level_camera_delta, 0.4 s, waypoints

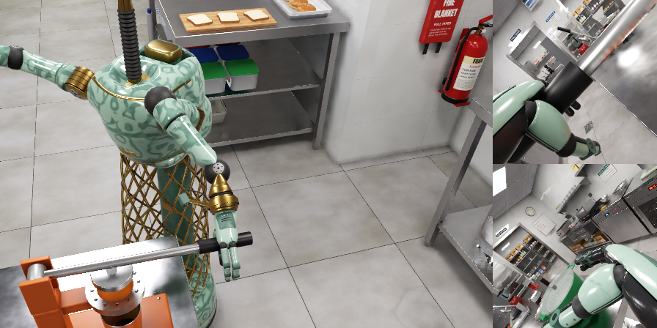R -736 617 963, 65 -1 -76, -75 13 -65, 81, tips 13 -10 103, 18 89 104, 3 90 105. L -7 791 616, 8 92 -37, -26 38 89, 49, tips 13 -7 105, 18 -69 106, 3 -69 106. Camera 1879, 3 64 77, 100 -4 0

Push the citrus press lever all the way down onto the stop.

R500500500 L506417492492501473531t500529493i500480498m500479499
